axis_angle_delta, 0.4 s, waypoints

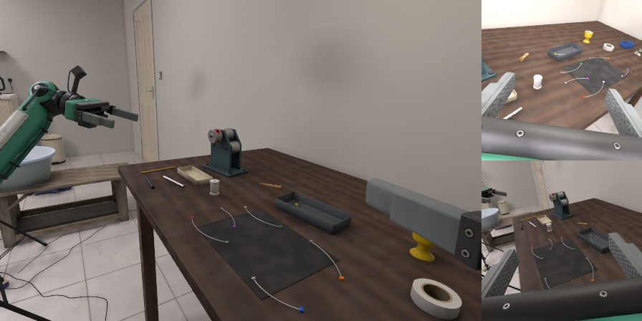R 592 -115 1044, 22 97 -7, 98 -21 4, 110. L 392 555 1018, 82 -53 -22, -55 -84 -1, 110. Camera 356 -216 1116, 44 86 -27, 89 -45 4

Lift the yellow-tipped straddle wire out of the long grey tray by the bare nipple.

right position: 0.0 0.0 0.0
left position: 1.2 -1.0 -0.1; rotation: 0.66 0.52 -0.54 1.9; gripper: 6.2
